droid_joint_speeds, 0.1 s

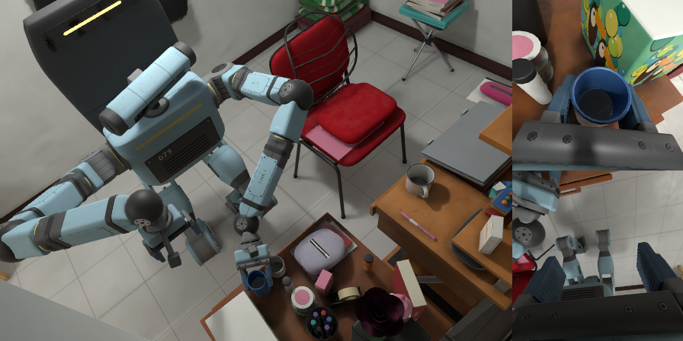R joints 127 34 -100 89 -60 101 -125, 578 -195 418, 0 0 -100, 0 -100 0, 94. L joints 111 7 -121 90 31 -37 -80, 713 -98 191, 78 -45 -42, -50 -86 0, 54. Torso joints 126. Camera 1093 -133 1191, -56 22 -80, 60 77 -21

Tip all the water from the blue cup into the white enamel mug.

[0.00, 0.00, 0.00, 0.00, 0.00, 0.00, 0.00, 0.00, 0.23, 0.15, 0.02, 0.16, 0.19, 0.01, -0.07, 0.53, 0.000]
